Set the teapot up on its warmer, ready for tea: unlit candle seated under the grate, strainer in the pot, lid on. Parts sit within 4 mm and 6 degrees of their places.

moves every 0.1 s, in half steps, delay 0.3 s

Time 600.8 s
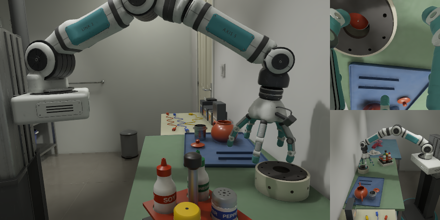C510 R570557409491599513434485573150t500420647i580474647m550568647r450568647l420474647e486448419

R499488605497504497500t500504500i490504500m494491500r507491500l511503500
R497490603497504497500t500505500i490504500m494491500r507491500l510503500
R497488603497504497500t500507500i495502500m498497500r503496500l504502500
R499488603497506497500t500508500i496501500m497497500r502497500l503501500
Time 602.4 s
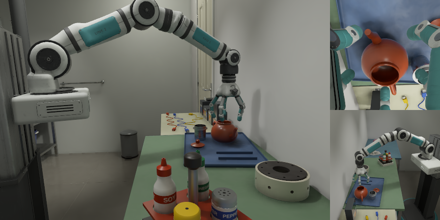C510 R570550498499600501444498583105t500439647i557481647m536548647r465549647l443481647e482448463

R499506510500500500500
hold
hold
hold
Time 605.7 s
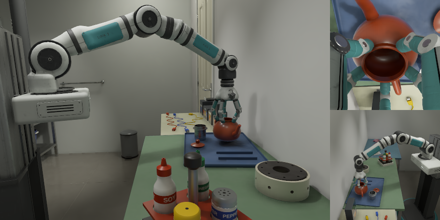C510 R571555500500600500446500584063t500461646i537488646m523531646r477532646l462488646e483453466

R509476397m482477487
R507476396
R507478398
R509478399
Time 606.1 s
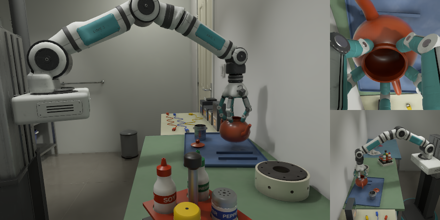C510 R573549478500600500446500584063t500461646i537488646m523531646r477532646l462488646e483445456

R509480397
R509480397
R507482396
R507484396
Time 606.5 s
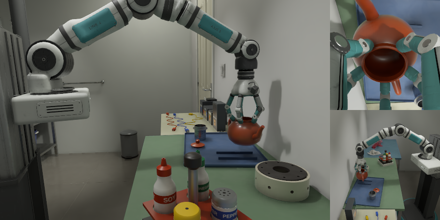C510 R576545455500600500446500584062t500461646i537488646m523532646r477532646l462488646e483441445

R509484397
R509484399
R507488398
R508490401
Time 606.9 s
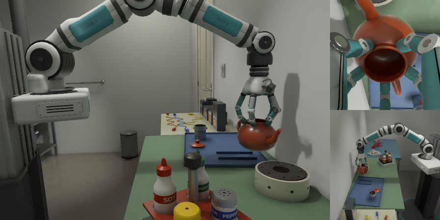C510 R578542432500600500446500584062t500461646i537488646m523532646r477532646l462488646e483441435

R508494409
R506498423
R502504447
R500506469
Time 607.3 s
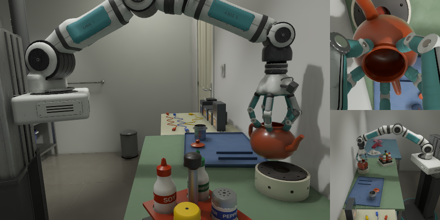C510 R581541410500600500446499584062t500461646i537488646m523532646r477532646l462488646e485444425

R499502489
hold
hold
hold
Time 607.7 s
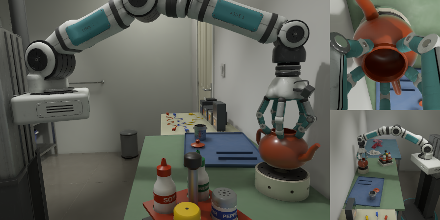C510 R582542399500600500446499584062t500461646i537488646m523532646r477532646l462488646e486449419

hold
R498496499
R498498499
R496506501
R496512501
R498514501
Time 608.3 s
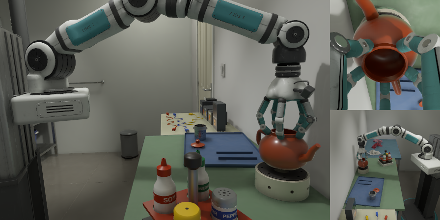C510 R582543399500600500446500584062t500461646i537488646m523532646r477532646l462488646e486449419

R498510501
R498504501
hold
hold
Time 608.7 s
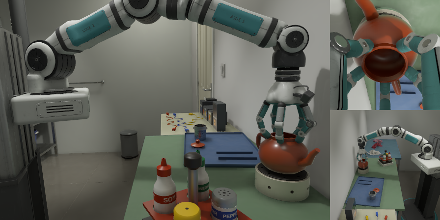C510 R582546399500600500446500584062t500461646i537488646m523532646r477532646l462488646e487451419

Rr516474486l530510486
hold
R495496503
hold
R497496503
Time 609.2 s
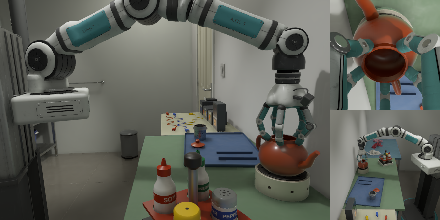C510 R582547399500600500446500584062t500461646i537488646m523532646r477532646l462488646e487451419

hold
hold
hold
R496498501t500510497i485504495m491488495r509486495l516506495
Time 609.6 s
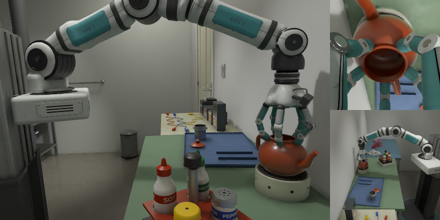C510 R581547399500600500446500584062t500460646i537488646m522532646r477532646l462487646e487451419

Rt500501500i499500500m500499500r500499500l501500500
R498500501t500499500i501500500m500501500r500501500l499500500
Rm500501500r500501500
Rt500500499i501500500r499500500l499500500
Rt500499500m500501500r499500500
Rt500495500i505498500m503504500r497504500l496498500
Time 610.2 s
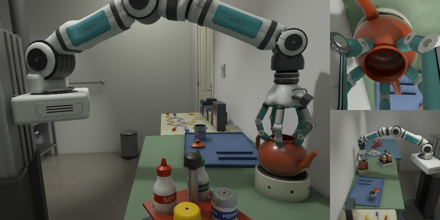C510 R581547399500600500446500584066t500459647i539487646m524533646r476533647l460487647e487451419

Rt500490500i509497500m506508500r494508500l491497500
Rt500489500i511496500m508510500r493510500l489497500
Rm506507500r495507500
Rl496499500
hold
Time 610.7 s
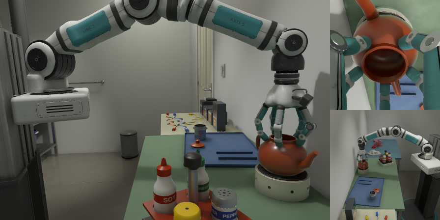C510 R581547400500600500446500584076t500453646i543486646m526537647r473537647l456485647e487451419

hold
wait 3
R498488499
R498474499
R493462512
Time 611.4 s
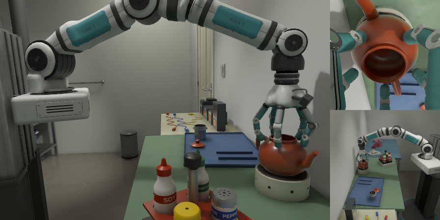C510 R581547400500600500446500584092t500446646i551483646m532544647r468543647l449484647e487451419

R485454533
R478460560
R470476587
R464490602
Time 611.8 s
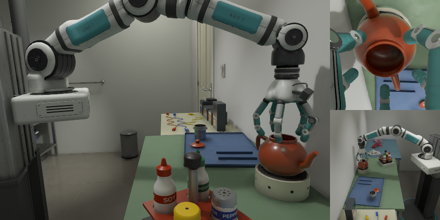C510 R581543400500600500446500584092t500446646i551483646m532544647r468543647l449484647e486448420

R464498604
R464504602500500500500
R466506603
R466508605
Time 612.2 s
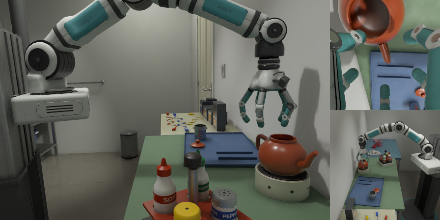C510 R575537418500600500446500584092t500446646i551483646m532544647r468543647l449484647e481437428

R464512602
R464512602
R464514602
R467514601
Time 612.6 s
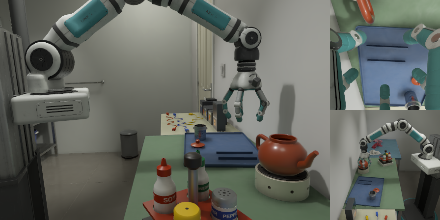C510 R568539441500600500446500584092t500446646i551483646m532544647r468543647l449484647e476431438

R465516600
R465518600
R465520600
R467522599
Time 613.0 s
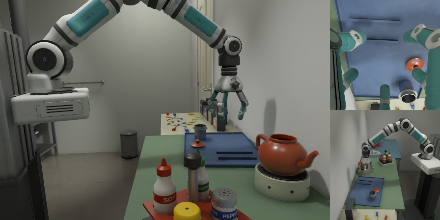C510 R560543464500600499446501584092t500446646i551483646m532544647r468543647l449484647e473429448

R467522599
R467522599
R465524598
R467526591
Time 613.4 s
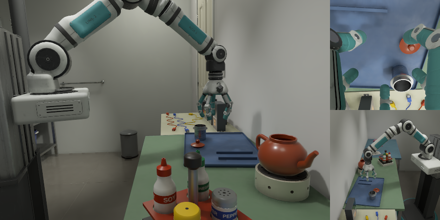C510 R553547487500600499446501584092t500446646i551483646m532544647r468543647l449484647e471430458

R473526578
R480524559
R486522536
R493512517
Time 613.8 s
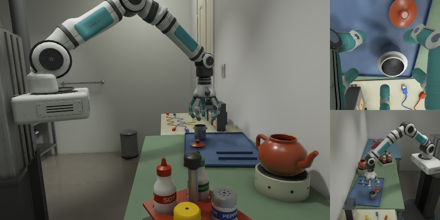C510 R545553509500600499446501584092t500446646i551483646m532544647r468543647l449484647e470434469

R497504503
hold
hold
hold
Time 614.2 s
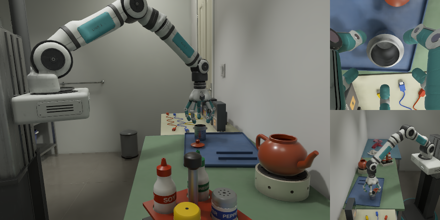C510 R542558519500600499446500584092t500446646i551483646m532544647r468543647l449484647e470438474

hold
R499498496
R500498494
hold
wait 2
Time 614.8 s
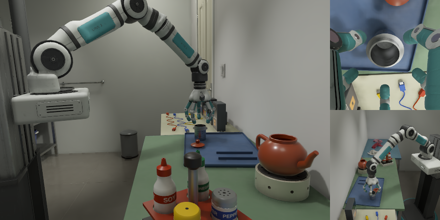C510 R542559519500600500446500584092t500446646i551483646m532544647r468543647l449484647e471438474

R499510498t500503500i497501500m498497500r502497500l503501500
R499522498t500507500i494502500m496494500r504495500l507502500
R499528498t500510500i491503500m494492500r506492500l510503500
R499528498t500511500i489504500m493491500r507491500l511503500
R499520498t500511500i489504500m493491500r507490500l511504500
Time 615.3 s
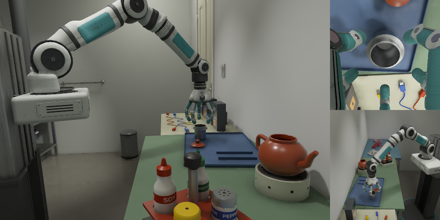C510 R542559519500600500446500584091t500446646i551483646m532543647r468543647l449484647e471438474

R499510498t500511500i489504500m493490500r507490500l511504500
Rt500501500i498501500m498498500r502498500l503501500
Rt500505499i493502498m495493498r505494498l508502498
Rt500499500i499500500m499500500r502498500l501500500
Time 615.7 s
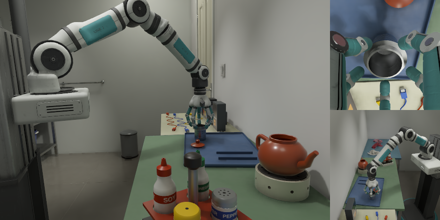C510 R542566519500600500446500584066t500459646i539487646m524534647r475533647l461487647e473442475

Ri497501500r502497500
Rt500502499i497501499m497496498r502498499l504502498
Rt500507498i491503497m494491496r505493496l510504496
Rt500511496i486505494m491487494r509488494l516505494
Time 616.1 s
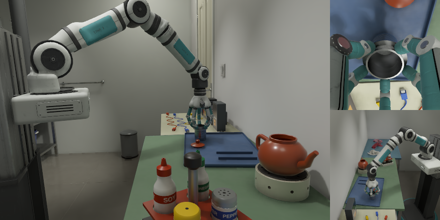C510 R542566519500600500446500584055t500464646i534489646m521529647r480528646l466489647e473442475

Rl514504495
R499496498
R500486494i487504495r507489495
R502472484
R510462461
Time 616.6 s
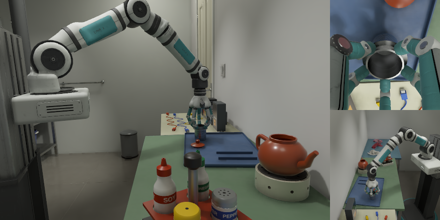C510 R542566519500600500446500584051t500465646i533490645m519527645r481526645l468490646e473442475

R519456439
R524452419
R527452408
R528452402
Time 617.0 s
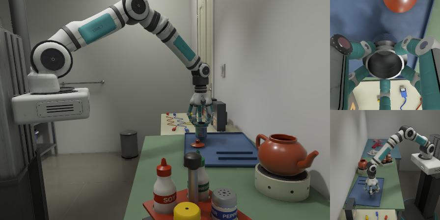C510 R544561515500600500446500584051t500465646i533490645m519527645r481526645l468490646e472439473

R528454402
R530456403
R531458401
R529458398
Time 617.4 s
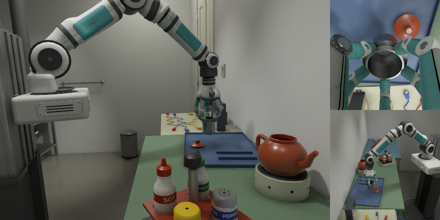C510 R550551496500600500446500584051t500465646i533490645m519527645r481526645l468490646e472432462

R529458398
R531460401
R531460401
R529462398
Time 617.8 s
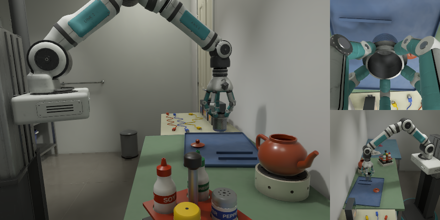C510 R557542474500600500446500584051t500465646i533490645m519527645r481526645l468490646e472428452

R529464398
R531466399
R531466399
R531468399
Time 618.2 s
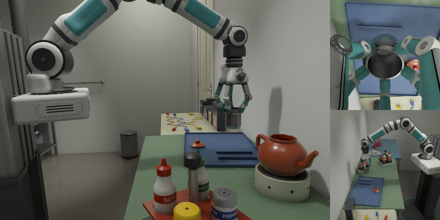C510 R564534451500600500446500584051t500465646i533490645m519527645r481526645l468490646e472427442

R529472398
R530474396
R529478398
R526488410
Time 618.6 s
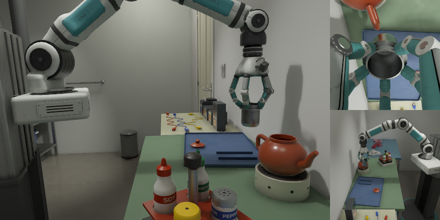C510 R572527429500600500446500584051t500465646i533490645m519527645r481526645l468490646e475430433

R523498423
R516508448
R507514473
R500510492
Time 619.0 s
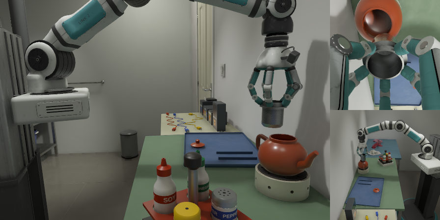C510 R579523407500600500446500584051t500465646i533490645m519527645r481526645l468490646e480438423

hold
hold
Rm492490496r508490496l513503495
hold
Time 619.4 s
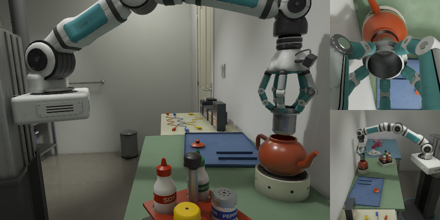C510 R581525399500600500446500584051t500465646i533490645m519527645r481526645l468490646e483443420

hold
R497498503
hold
hold
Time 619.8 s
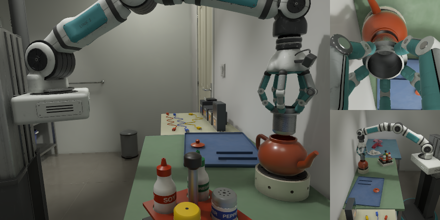C510 R581525399500600500446500584051t500465646i533490645m519527646r481526646l468490646e483443420

hold
R496506501
R498518501
R498528501
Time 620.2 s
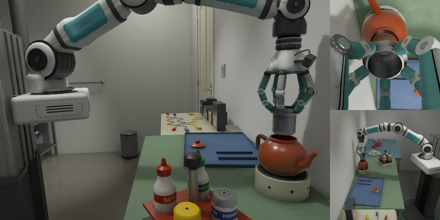C510 R581525399500600500446500584051t500465646i533490645m519527646r481526646l468490646e483443420

R498534501
R498538499
R498538499
R498534499
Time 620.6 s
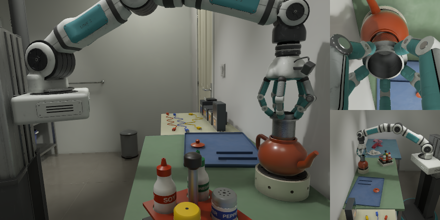C510 R581530400500600500446500584051t500465646i533490645m519527646r481526646l468490646e484444420

R498530501
R496524501
R496516501
R498508499
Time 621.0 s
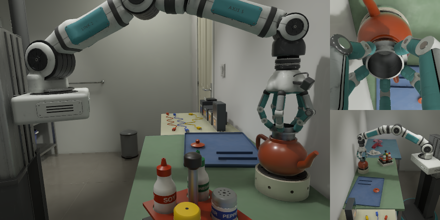C510 R582539400500600500446500584051t500465646i533490645m519527646r481526646l468490646e485447419

R498502499
R498500501
R498498501
hold
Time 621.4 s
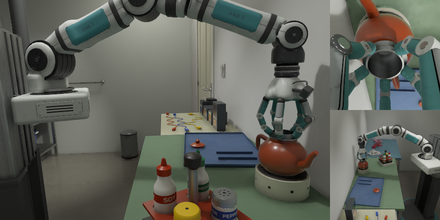C510 R581543400500600500446500584051t500465646i533490645m519527646r481526646l468490646e486449419

hold
Rt500507498i490502497m495492497r506492497l510502497
Rt500502499i496501499m498497499r502497499l503501499
R498500501t500499500i501500500m500501500r500501500l499500500
Rm500501500
Ri501500500m500501500r500501500
Rt500499500m501501500r499501500l499500500
Rt500497500i503499500m502502500r498502500l497499500
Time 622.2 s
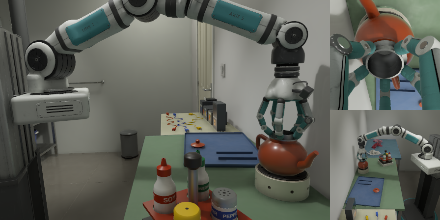C510 R581543400500600500446500584053t500464646i533489646m520528646r481527646l467489646e486449419

Rt500496500m502503500r497503500l496498500
Rt500498500r497503500
Rr498503500l499499500
Rm501502500r498503500l499500500
Rt500499500i501499500m502502500l499500500
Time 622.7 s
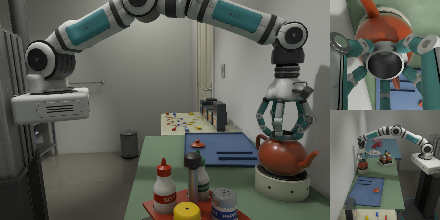C510 R581543400500600500446500584059t500460646i537488646m522530646r479529646l464488646e486449419

Ri502499500l498500500
Rr499501501
R496494499t500499501i501500501
R496482499
R495468503
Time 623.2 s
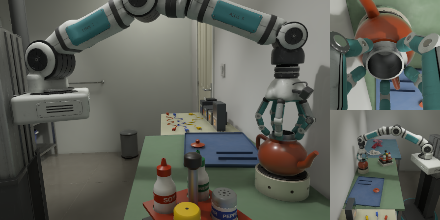C510 R581543400500600500446500584065t500459646i538487646m524533646r476533646l462488646e486449419

R489458520
R479458540
R466476565
R456496586
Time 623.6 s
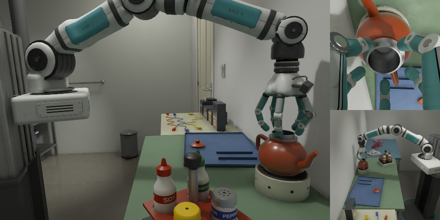C510 R581539400500600500446500584067t500458647i539487647m524533646r476533647l461488646e485447419

R454510593
R454516593
R453520591
R453524591
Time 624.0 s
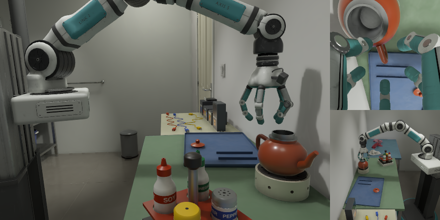C510 R573535416500600500446500584067t500458647i539487647m524533646r475533647l461488646e480436426

R453526589
R456526588
R456528588
R456530588
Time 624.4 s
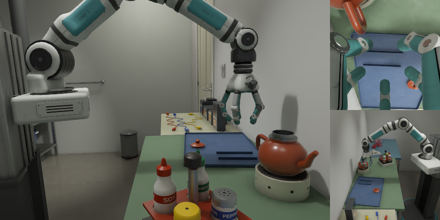C510 R563541436500600500446501584067t500458647i539487647m524533646r475533647l461488646e474429435

R454532587
R454534587
R456534586
R459536584
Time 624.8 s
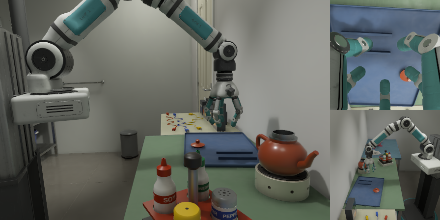C510 R553548456500600499446501584067t500458647i539487647m524533646r475533647l461488646e471426443

R457538584
R457540582
R462538573
R470534558
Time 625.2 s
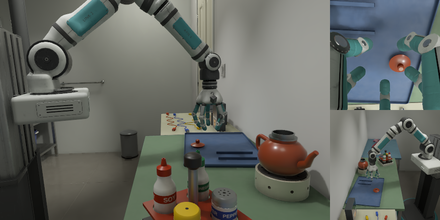C510 R544556476500600499446501584067t500458647i539487647m524533646r475533647l461488646e470426453

R479530538
R488522522
R494510507
hold
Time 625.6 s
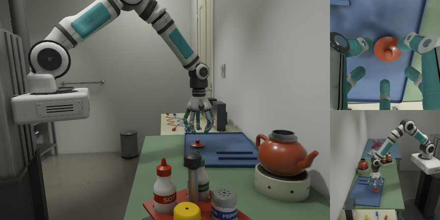C510 R536565491500600499446501584067t500458647i539487647m524533646r475533647l461488646e470429462

R499498498
hold
hold
hold
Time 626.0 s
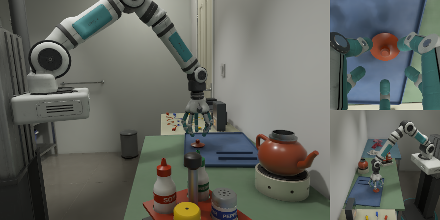C510 R535567493500600500446500584067t500458647i539487647m524533646r475533647l461488646e470431464

R499498496
R502498494
hold
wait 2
R497512497t500504500i496501500m499498501r503497500l502500501
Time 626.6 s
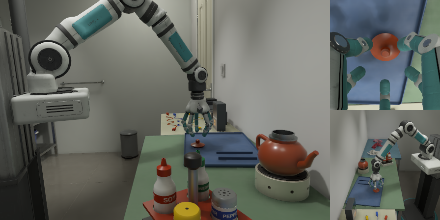C510 R536567493500600500446500584067t500458647i539487647m524533646r475533647l461488646e471431464

R497528497t500508500i493502500m497495501r505494500l506502501
R499534498t500510500i490503500m495492501r506492500l509503501
R499534498t500511500i489504500m493491500r507491500l511503500
R499524498t500511500i488504500m493490500r507490500l511503500
R497514497t500511499i488504499m493490499r507490499l511504499
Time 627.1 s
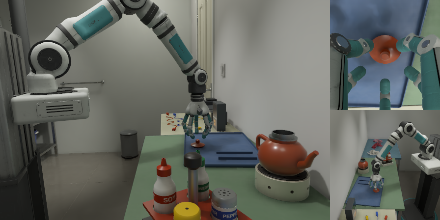C510 R535570493500600500446500584061t500462647i536488647m523532647r478531647l463488647e472433464

R499504498t500511499i488504499m493490499r507490499l511504499
Rt500506499i494502499m493490499r504495499l512504499
R499498498t500504500i495501500m496496500r503496500l505502500
Rt500504501i496501500m497496500r503496500l505502500
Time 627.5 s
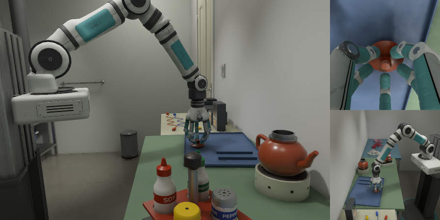C510 R535576493500600500446500584034t500476647i523493647m515521647r485520647l475492647e474436465

Rt500502501i498500500m499499500r501498500l501500500
Rt500503498i494502496m495494496r503495496l508502496
Rt500507494i488504492m491488491r507490492l514504491
Rt500509493i486505491m490487490r508489491l516505490
